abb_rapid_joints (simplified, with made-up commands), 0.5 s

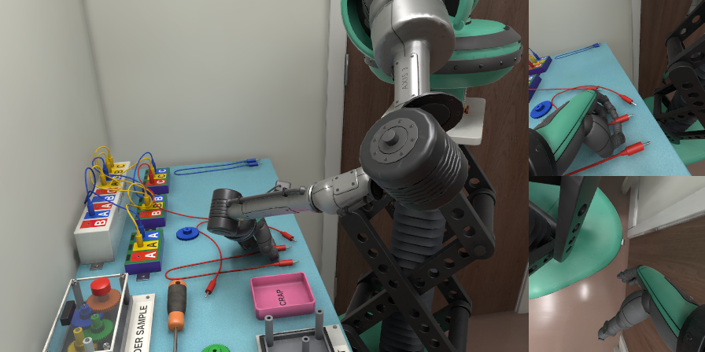R joints -3 21 -69 33 21 -19 50, -21 -270 450, -68 -6 -73, 73 -6 -68, 96, tips 15 -12 123, 21 106 124, 4 106 125, -13 107 122, -28 104 102. L joints -32 55 0 104 99 -61 -57, 217 272 796, -36 -27 -89, -58 81 -1, 1, tips 18 -35 106, 19 -57 107, 7 -45 62, -10 -42 56, -22 -42 51. Torso joints 350. Base. Camera -103 953 1319, 40 -81 -42, -90 -43 -3
T_ROB_R: MoveAbsJ [-3.0,20.9,-68.6,33.2,20.6,-19.5,50.5], v10, fine, tool0;
T_ROB_R: g_MoveTo 96.0;
T_ROB_R: Set_thumb [15.0,-12.1,123.0];
T_ROB_R: Set_index [21.1,105.7,124.2];
T_ROB_R: Set_middle [4.0,106.4,125.3];
T_ROB_R: Set_ring [-12.5,106.7,121.6];
T_ROB_R: Set_little [-28.2,104.4,102.2];
T_ROB_L: MoveAbsJ [-31.8,54.7,0.2,104.4,98.9,-60.7,-56.8], v10, fine, tool0;
T_ROB_L: g_MoveTo 0.7;
T_ROB_L: Set_thumb [17.8,-35.2,105.6];
T_ROB_L: Set_index [18.7,-56.5,107.3];
T_ROB_L: Set_middle [6.6,-45.2,62.3];
T_ROB_L: Set_ring [-10.4,-42.4,56.1];
T_ROB_L: Set_little [-21.9,-41.7,50.7];
Set_torso [350.3];
Set_base [0.0,0.0,0.0];

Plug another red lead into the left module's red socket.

T_ROB_R: MoveAbsJ [-3.1,21.1,-68.5,33.7,20.3,-19.7,50.7], v10, fine, tool0;
T_ROB_R: Set_thumb [14.9,-12.0,123.1];
T_ROB_R: Set_index [21.1,105.6,124.3];
T_ROB_R: Set_middle [3.9,106.3,125.3];
T_ROB_R: Set_ring [-12.6,106.7,121.6];
T_ROB_L: MoveAbsJ [-34.3,43.6,11.1,109.7,88.2,-70.6,-54.0], v100, fine, tool0;
T_ROB_L: g_MoveTo 0.0;
T_ROB_L: Set_thumb [18.8,-40.1,103.8];
T_ROB_L: Set_index [19.7,-51.0,105.0];
T_ROB_L: Set_middle [6.7,-44.4,62.8];
T_ROB_L: Set_ring [-10.6,-42.7,55.9];
T_ROB_L: Set_little [-21.2,-40.9,51.4];
